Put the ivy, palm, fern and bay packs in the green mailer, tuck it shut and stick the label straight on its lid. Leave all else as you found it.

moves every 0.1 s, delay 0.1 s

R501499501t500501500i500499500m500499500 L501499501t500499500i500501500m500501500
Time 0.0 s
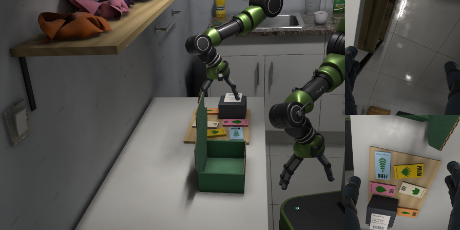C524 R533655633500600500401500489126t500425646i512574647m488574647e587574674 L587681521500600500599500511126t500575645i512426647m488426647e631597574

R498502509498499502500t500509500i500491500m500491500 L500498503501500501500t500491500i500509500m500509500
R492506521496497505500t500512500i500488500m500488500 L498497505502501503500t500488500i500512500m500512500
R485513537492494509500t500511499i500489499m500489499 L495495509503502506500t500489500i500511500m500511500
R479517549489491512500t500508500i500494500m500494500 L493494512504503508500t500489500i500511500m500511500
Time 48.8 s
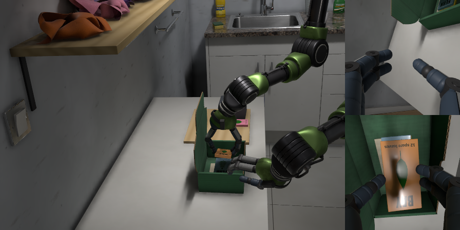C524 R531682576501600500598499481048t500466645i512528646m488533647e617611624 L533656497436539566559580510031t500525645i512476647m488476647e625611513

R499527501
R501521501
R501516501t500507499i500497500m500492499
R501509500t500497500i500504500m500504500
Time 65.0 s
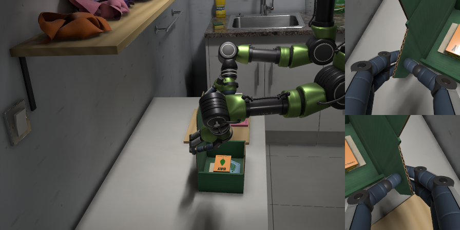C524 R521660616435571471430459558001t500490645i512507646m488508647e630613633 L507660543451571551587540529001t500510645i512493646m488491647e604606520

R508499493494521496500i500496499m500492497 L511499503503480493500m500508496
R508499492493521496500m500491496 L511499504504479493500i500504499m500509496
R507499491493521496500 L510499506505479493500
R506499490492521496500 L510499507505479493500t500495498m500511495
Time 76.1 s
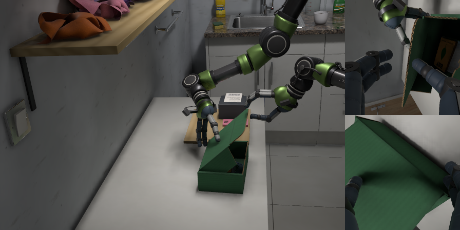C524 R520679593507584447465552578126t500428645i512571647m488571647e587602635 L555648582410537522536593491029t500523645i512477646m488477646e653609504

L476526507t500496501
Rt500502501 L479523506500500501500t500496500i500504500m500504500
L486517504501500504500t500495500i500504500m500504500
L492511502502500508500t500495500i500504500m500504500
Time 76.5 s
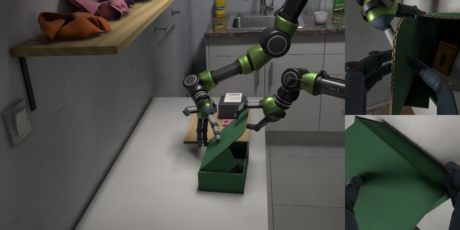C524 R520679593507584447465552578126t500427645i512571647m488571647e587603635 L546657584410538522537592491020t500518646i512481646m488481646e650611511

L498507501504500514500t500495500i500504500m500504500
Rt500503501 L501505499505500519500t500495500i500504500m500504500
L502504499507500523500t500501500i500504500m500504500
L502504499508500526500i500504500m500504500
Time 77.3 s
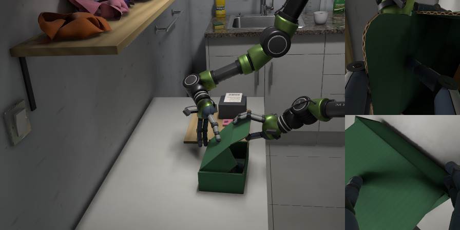C524 R520679593507584447465552578126t500428646i512571647m488571647e587603635 L544661584403492523492600501008t500513645i512488646m488488646e648611510

L500504501508501525500t500496499i500501500m500499500
L499503501508500525500t500498500
L499503501508500525500t500497500m500502500
L499501502507501523500
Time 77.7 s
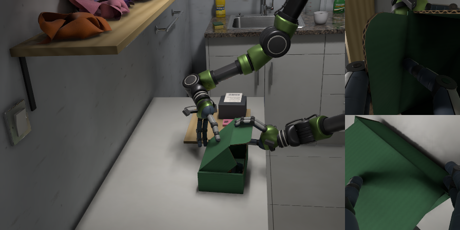C524 R520679593507584447465552578126t500428646i512571647m488571647e587603635 L544663584410463521463593508004t500509644i512488646m488488646e642612518

L499499502506501517500t500496499i500504499m500504499
Lt500496498i500505498
Rt500501500 L499494500500500498500t500501499i500501499m500501499
L500491499496499488500t500510501i500495500m500495500
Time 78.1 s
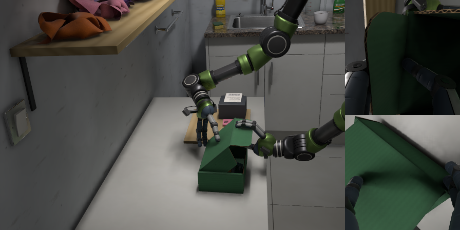C524 R520679594507584446465552578125t500428646i512571647m488571647e587603635 L544664584420444520446583513003t500508644i512487646m488487646e632612531

L501489498494499481500t500516502i500490500m500491500
L501489498493500477500t500516503i500490501m500490501
L500490499493500476500t500512501i500492500m500492500
L501491500494501476500t500507500i500495500m500495500
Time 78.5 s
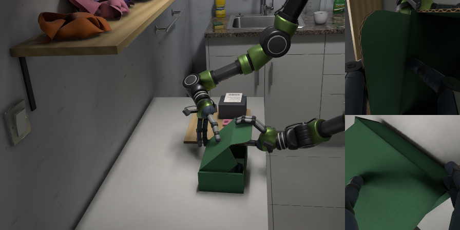C524 R520679593507584447465552578125t500429646i512571647m488571647e587603635 L544662584410462521463593508025t500521645i512479646m488479646e642612518

L501493501494501476500t500501500i500499500m500499500
Rt500500501 L502494501493501476500t500498500i500501500m500501500
L505494501493501477500i500502500
L512491499495501481500
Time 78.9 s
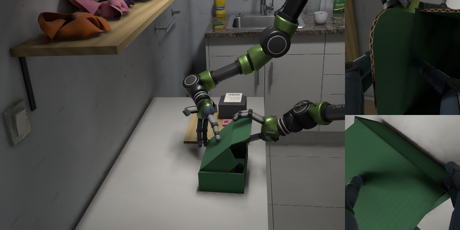C524 R520679593507584447465552578126t500428645i512571647m488571647e587603635 L543660584403492523492600502033t500526645i512476646m488476646e649611510

Rt500501500 L518489497497501486500t500495500i500505500m500505500
L523487494
L522488494499500498500t500495500i500505500m500505500
L518491494500500501500t500495500i500505500m500505500
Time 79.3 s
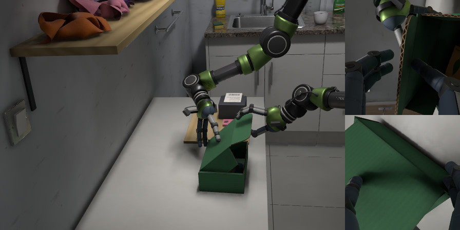C524 R520680593507584447465552578126t500428646i512571647m488571647e587603635 L549657583404512524512599498025t500521645i512480646m488479646e652610505

L512494497500500502500t500495500i500505500m500505500
Lt500501500i500505500m500505500
L503498500t500502500i500505500m500505500
Rt500501500 Li500505500m500505500
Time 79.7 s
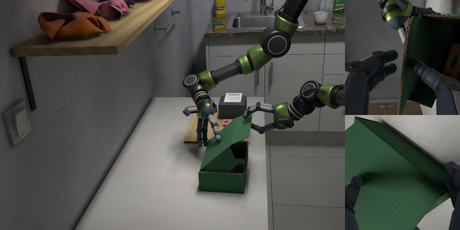C524 R520679593507584447465552578126t500428646i512571647m488571647e587603635 L554655582403511524511599497016t500518646i512485647m488485646e653609501

Li500505500m500505500
Li500505500m500505500
Li500505500m500505500
Li500505500m500505500
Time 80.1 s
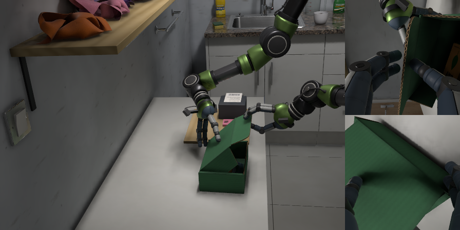C524 R520679593507584447465552578126t500428645i512571647m488571647e587603635 L554655582403511524510599497012t500520646i512491647m488491647e653609501

Lt500496499i500502499m500502499
Lt500490496i500505497m500505497
Lt500495500i500501500m500502500
Rt500501501 Lt500499500i500501500m500501500
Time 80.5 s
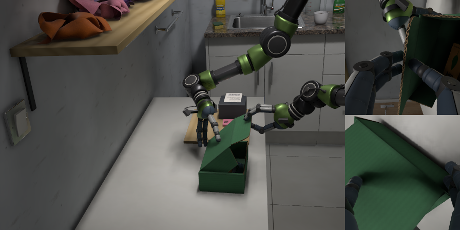C524 R520679593507584447465552578126t500428645i512571647m488571647e587603635 L554655582403511524510599497003t500516645i512496645m488496645e653609501

Lt500495498i500506498m500505498
Lt500488494i500511495m500510495
Lt500487494i500511495m500511495
Lt500487494i500511494
Lm500510495
Rt500502500 Lt500488495
Li500511495
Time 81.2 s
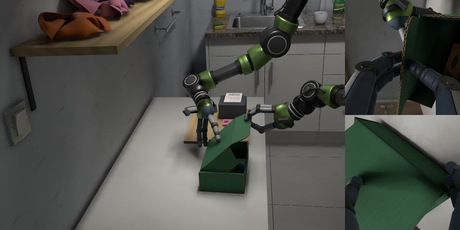C524 R520679593507584447465552578126t500428645i512571647m488571647e587603635 L554655582403511524511599497000t500513644i512498645m488498645e653609501

hold
R502500499 L501503500501499503500
R503500499 L502509500502498506500
R503500499499500500500 L502514500503498510500
Rt500501501 L500515501503499511500
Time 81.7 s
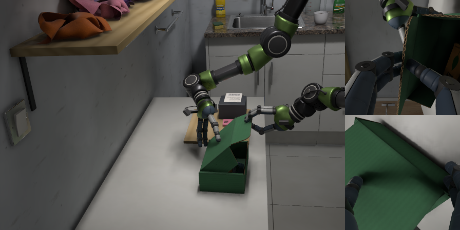C524 R520679593507584447465552578125t500429645i512571647m488571647e587603635 L554656582403506522506600498000t500513643i512498645m488498645e653609501

R502500500498500500500 L497514501503500511500
R501500500 L495514501503500511500
R502500500499501500500t500499500 L495514501502500508500
L496514502
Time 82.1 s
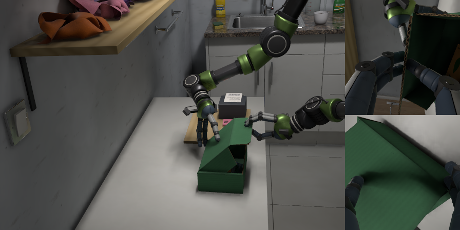C524 R520679593506583445466554577125t500430646i512571647m488573646e587602635 L554661582403492522492600501000t500512643i512497645m488497645e650610503

L496513502
Rt500498499m500497501 L495513502
R503501500m500496501 L495513503
Rm500495501 L494513503
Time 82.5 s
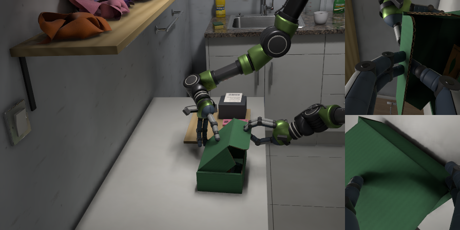C524 R520679593506583444466554577126t500429646i512571647m488574646e587603635 L553665582403490522490599502000t500513644i512498645m488498644e649610506

Rm500495502 L493513503500500500500
Rm500494502 L492512503
Rt500499500 L493510503
L494507502500500499500
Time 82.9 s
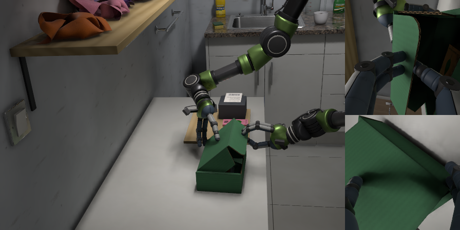C524 R519679593506583445466554577126t500428645i512571647m488575645e587603635 L551669583403489522489599502001t500515645i512497645m488497645e647611509

Rm500490504
Lt500484493
Rm500488504
Rm500487504
R504502498500502499500 L496504502499500497500t500486493i500509496m500508497
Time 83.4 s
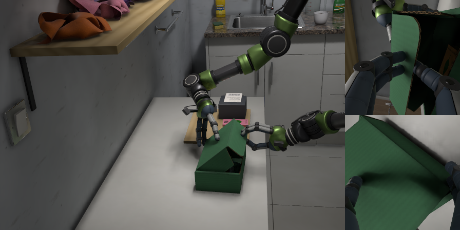C524 R519679593505583445465554577126t500427646i512571647m488575645e587602635 L550670583403488522488599503002t500516645i512496645m488497644e646611511

R503502498501505499500m500486504 L493506502499501497500t500494497i500499500m500498500
R502502497502506499500m500485505 L492508503498501495500t500502499i500488501m500487501
Rt500501500m500484505 L492509503498501493500t500505500i500485502m500484502
R504502498502502499500m500484505 L494508503497500490500t500506500i500486501m500486502
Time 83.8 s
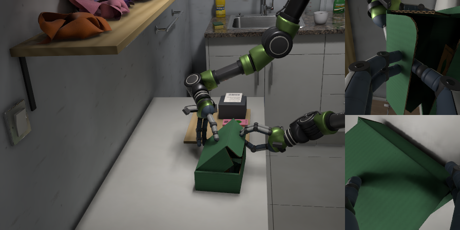C524 R519679593503584446468552579126t500426645i512571647m488574645e589603635 L549672583403491523491600502011t500517645i512488646m488489645e646612511

R504502498m500484504 L496507502496500488500t500504501i500490501m500490502
R505502497t500504501 L497506501495500485500m500493501
R505502497501500499500m500485504 L497505501495500482500m500496501
R505502497502499499500t500506502 L498504501494500479500m500498501
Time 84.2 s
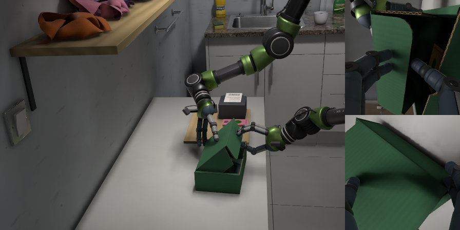C524 R519679593503584446469552580126t500424644i512571647m488571646e590604635 L548675583403506523506600498029t500522646i512476646m488476647e647611512

Rt500506502 L500503501493500476500i500502501m500500501
R504503498503498500500t500507503 L502503501493500475500m500502500
R505503497504497500500 L502502501493500475500i500505500m500503500
R505503497505496500500t500506502 L503502501493500475500i500505500m500504500
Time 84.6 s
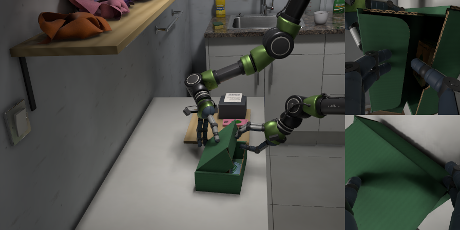C524 R519680593504586448467550580126t500427645i512571647m488570647e590604634 L548677583408534522533594492028t500522646i512476647m488476647e648611512

R506503497505496500500t500506502 L504501501493500476500m500503500
R505504497506497501500 L504503500494501478500i500502500m500502500
R506504496506497501500m500488503 L504504500495501481500
R506504496507496501500m500489503 L504507500496500486500m500499500
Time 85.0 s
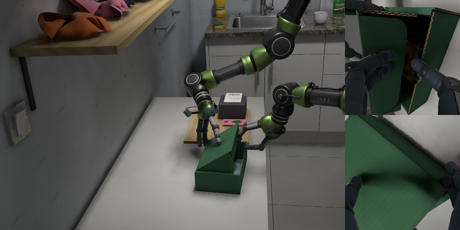C524 R520680593505589454463544582125t500428645i512571647m488569647e590604633 L550678583422559519558581486023t500522646i512482646m488481646e645612516

R506504496507496501500 L504509500497500491500i500498501
R506505496507497501500m500490503 L502511500i500497501
R506506497507497501500 L501512500i500496501m500496501
R506506497507497501500 L501512500501500501500i500495501
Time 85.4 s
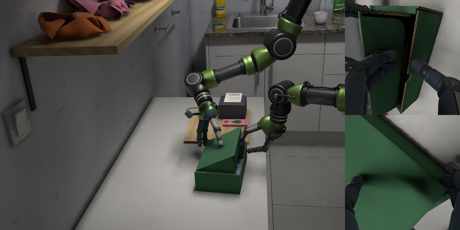C524 R521681592505592460459538583124t500429646i512571647m488570647e591604632 L552682582428567517565574484021t500522646i512484646m488483646e643612519

R506507497507498501500t500502501m500490502 L501513500501500503500i500494501m500495501
R506506497506498501500m500491502 L501511500501500503500
L499506501501500502500i500493501m500494501
Rt500502501m500492502 Li500493501m500494501
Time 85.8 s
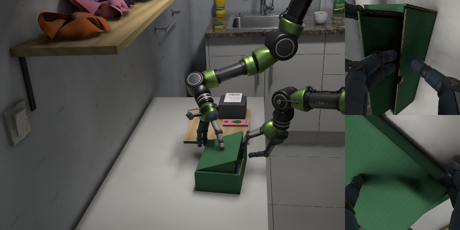C524 R521682592504594466456532584124t500429646i512571647m488569647e592605631 L553686582426564518563576485022t500522646i512483646m488482646e644612518

R505503498502500500500m500493502 Li500493502
Rt500501501 Li500492502m500494502
L497499502
Rm500494502
Rt500501500 Li500492501
R504504499503499500500m500494502 L501497499t500494500i500503501m500504500
R503505500505496500500t500500499m500494502 L508493494i500504500m500505500
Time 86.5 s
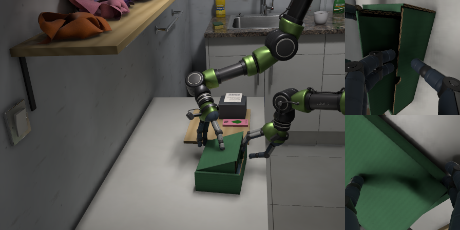C524 R521682592504594466455532584124t500429646i512571647m488570647e592605631 L554687582425564518562577485024t500522646i512481647m488480647e644612517

R502506500507495501500m500495502 L510488485501497497500t500494500i500505500m500505500
R502506499508495502500t500501501 L507483475503493494500t500494500i500505500m500505500
R502506498509497504500m500501500 L500478464505488490500t500494500i500505500m500506500
R502506498510498504500m500505498 L492473456507483487500t500494500i500505500m500506500
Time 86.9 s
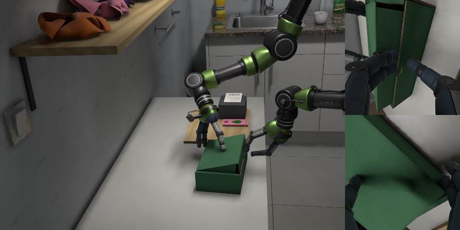C524 R521684592504596472451527583125t500427645i512571647m488565649e591604630 L556683578427566517565575488011t500514646i512487647m488486647e648612514

R502506498509499504500t500503501 L486471452508480484500t500494500i500505500m500505500
R501506499508499503500m500504498 L483470450508479483500t500495500i500505500m500506500
R500506499507500503500 L484473454507481485500t500499500i500501500m500501500
R500505499507500503500 L487477461506484488500t500494497i500504498m500505498
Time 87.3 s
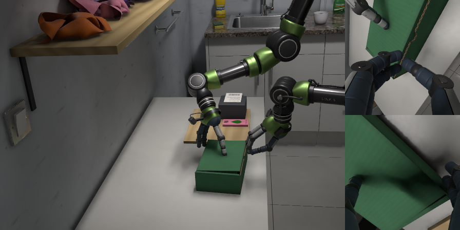C524 R522686591500598481449516584126t500427645i512571647m488570647e593605628 L553674561437577509577562511000t500507646i512493647m488493647e652611516

R501504499506500503500t500503501 L491485473504489492500t500489494i500509496m500509496
L496492486t500484491i500513494m500513494
R501503499503500502500 Lt500488494i500510496m500510495
Rt500504502 Lt500495498i500504499m500504498
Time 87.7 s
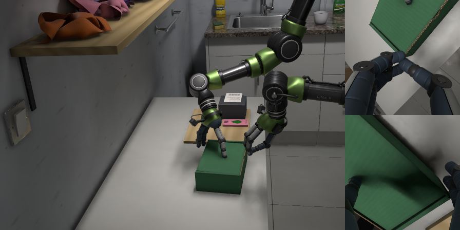C524 R522686591498599487448510585126t500427645i512571647m488571647e594606627 L550668550445583505581552527000t500502643i512496645m488497646e650612520

Lt500500501i500499500m500501500
Lt500501500i500499500m500499500
Rt500505502
Li500501500m500501500
Lt500499500
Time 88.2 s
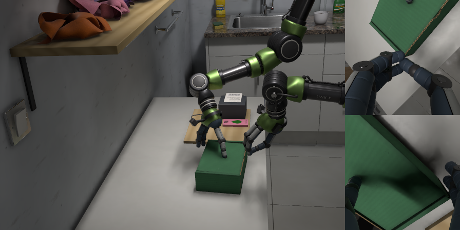C524 R521686591498599486448510585126t500427645i512571647m488571646e594606627 L550668550445583505581552527000t500504644i512495646m488495646e650612520

Lt500498500
Rt500505501 L500500499m500502499
Rt500506501
hold
Rt500506502 L500500500
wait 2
R499492504
